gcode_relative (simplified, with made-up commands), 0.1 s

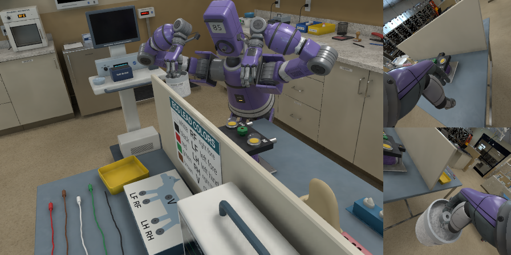R 376 -177 228, 0 0 -100, 100 -9 0, 20, tips 15 29 124, 24 65 126, 5 64 126, -10 43 56. L 376 174 228, 0 0 -100, -100 -8 0, 45, tips 15 -17 125, 23 -77 125, 6 -77 125, -10 -40 66. Base. Camera 1534 599 679, -75 -47 -47, -48 87 -10

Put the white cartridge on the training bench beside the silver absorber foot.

T1 G91 G1 X0.0 Y0.0 Z0.0 A0.0 B0.0 C0.0 S5.9
M100 (base) -9.1 15.7 -1.2
